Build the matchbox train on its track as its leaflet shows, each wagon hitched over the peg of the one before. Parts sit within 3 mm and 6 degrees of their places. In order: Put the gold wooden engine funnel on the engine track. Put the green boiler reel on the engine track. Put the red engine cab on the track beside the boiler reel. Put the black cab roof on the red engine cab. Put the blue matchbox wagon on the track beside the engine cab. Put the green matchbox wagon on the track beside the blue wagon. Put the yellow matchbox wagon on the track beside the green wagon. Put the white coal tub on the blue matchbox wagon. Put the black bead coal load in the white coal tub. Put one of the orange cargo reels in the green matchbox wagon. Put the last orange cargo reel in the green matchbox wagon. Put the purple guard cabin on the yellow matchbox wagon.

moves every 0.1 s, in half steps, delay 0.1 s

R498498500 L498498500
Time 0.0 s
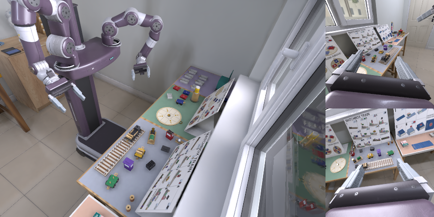C543 R412652405571555455444503417094e374553445 L482668500507507401404526495094e501601561

B504500499
B515502498
B529503496
B542504494
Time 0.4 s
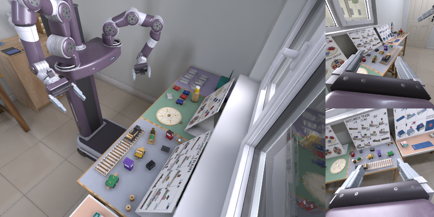C543 R414651404571554454444503417094e376552444 L484667499507507400404527495094e504601559

R513504496 B551505493
B557506492
B558506492
B554505492
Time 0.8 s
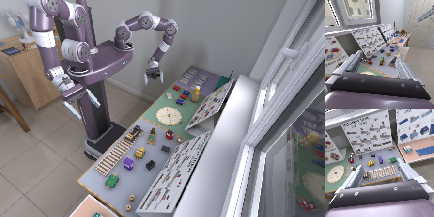C543 R434652394569555453442503419094e395553436 L507668487505507400403526497094e525601548

B546504493
B537504495
B524503497
B510501498
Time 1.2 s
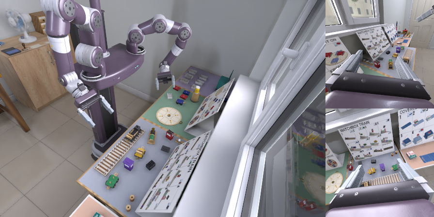C543 R450652385568555452441503420094e412553428 L524668477503508400403526499094e545601537

hold
hold
hold
L506502497
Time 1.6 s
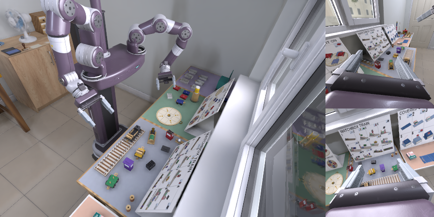C543 R449652386568554451440503420094e414553427 L524668477503507400404526499094e547601536

hold
hold
hold
hold
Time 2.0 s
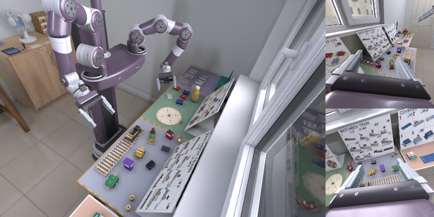C543 R450652385568555452440503420094e414553427 L525668476502507400403526500094e547601536

hold
hold
hold
L500500500
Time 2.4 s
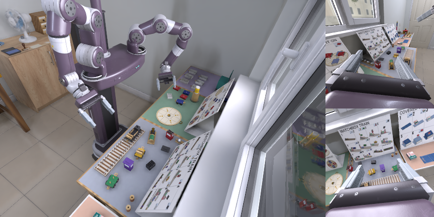C543 R450652385568555452440503420094e414553427 L525668476503507400403526499094e547601536

L502504498505500493500
L507510495511500482500
L515518491518498473500
L523526490526500461500
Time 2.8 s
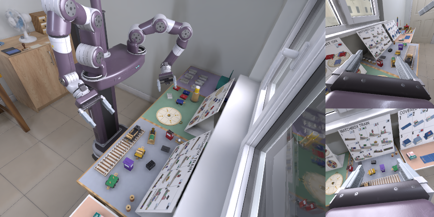C543 R450652385568555451440503420094e414553427 L526670475504513401406535501094e547600534

L531532491532502450500
L537534492539502441500e481458461
Re500502502 L542534495546504435500e470450454
Re500500498 L546532498553510430500e465444449
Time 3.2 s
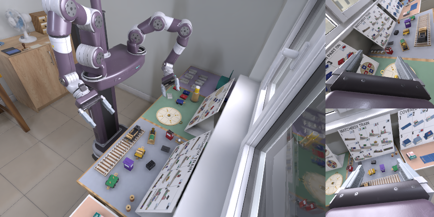C543 R450652385568555451440503420094e414553427 L534678473512535407428568516094e545593527

L549524504559514427500
L553518511563516428500
L553514523570516435500
L547512547577508452500
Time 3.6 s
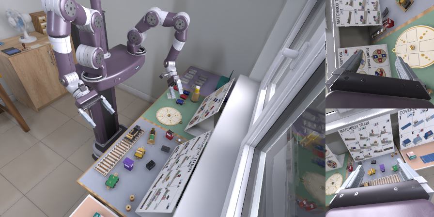C543 R450652385568555451440503420094e414553427 L545683475530562427475579556094e537581517

L531510574578492479500
L503506591570476506500
L469498593558462529500
L432488579544456541500
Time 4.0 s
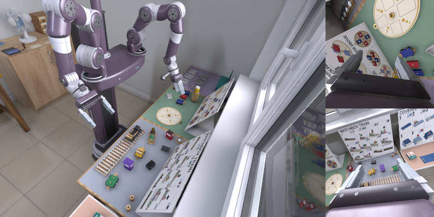C543 R450652385568555451440503420094e414553427 L549685491539587471475541588094e526568509

L403478549529458550500
L385468514513462555500
L375458481500466557500
L377450454485470557500e420472528
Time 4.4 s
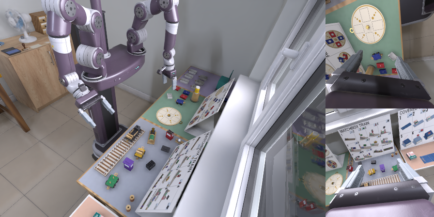C543 R450652385568555452440503420094e414553427 L527679499509600495440509580094e514556507

L382440427471474554500e456472514
L400432416466478548500e464474512
L416428413463482545500e468480516
L433424418462486537500e472484515
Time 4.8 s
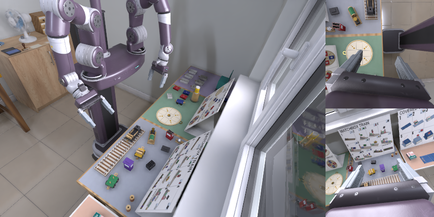C543 R450652385568555452440503420094e414552426 L503666482475593473425499567094e500549512

L449428430463490531500
L464440443470492523500
L475452460476494516500
L486470476484496511500
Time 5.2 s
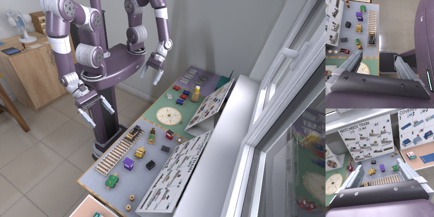C543 R450652385568555452440503420094e414552426 L493652468461578451421500562094e493546515

L494486491
hold
hold
hold
hold
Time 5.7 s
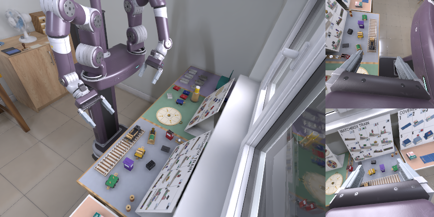C543 R450652385568555452440503420094e414552426 L491649466459574446420500561094e492545516

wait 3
L507496491e507498491
Re503502508 L512496474e516500477
L520516448e529518456
L527542431498500500495e540542438
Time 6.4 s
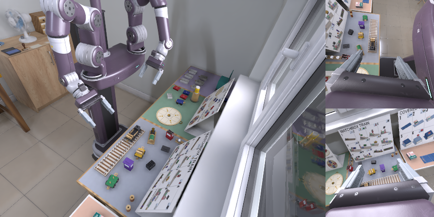C543 R450652385568554451440503420094e414553427 L493649463459574446421500561094e494545514

L528558426e547554431
L527568431500498500483
L524572437
L523578443498498498483
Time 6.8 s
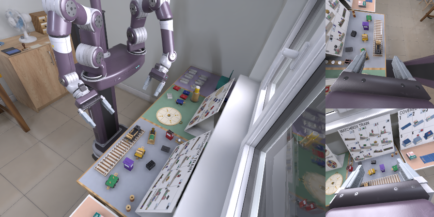C543 R450652385568555452440503420094e415553428 L498661447458574447421499561072e504556499

L520584452
L517588457498500498490
L516590463
L513592469
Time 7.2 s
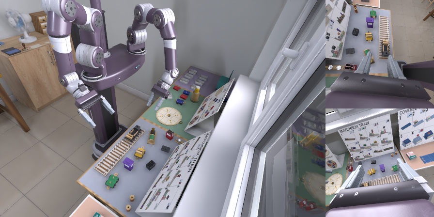C543 R450652385568555451440503420094e415553428 L502679435457573447421499562045e511574486

L510594478
L508594486
L505580493
L502562498
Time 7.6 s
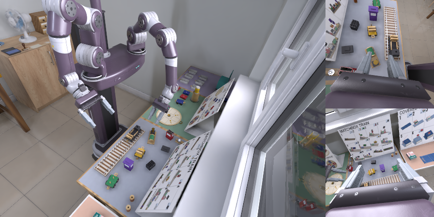C543 R450652385568555452440503420094e415553428 L505700429457573447421499562045e515594479

L500538502
L501516504
L500504502
hold
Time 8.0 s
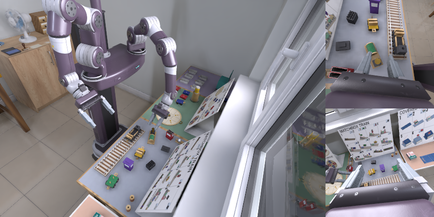C543 R450652385568555452440503420094e415553428 L505710428458573446421500561045e516603477

hold
hold
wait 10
L500512500500498500491
L502528500498496502486
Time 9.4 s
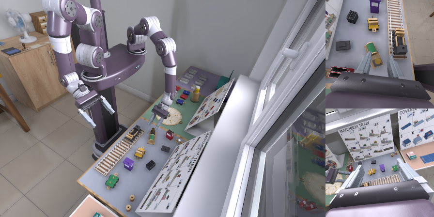C543 R450652385568555452440503420094e415553428 L505710428458573446421500561045e516603477

L502532500
L500526502
L498514502
hold
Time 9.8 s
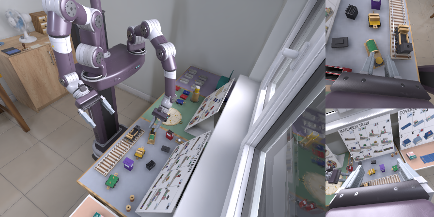C543 R450652385568555452440503420094e415553428 L506717428458572445420499560031e516610477

hold
L500498502500498498482
hold
L500498502500500500500
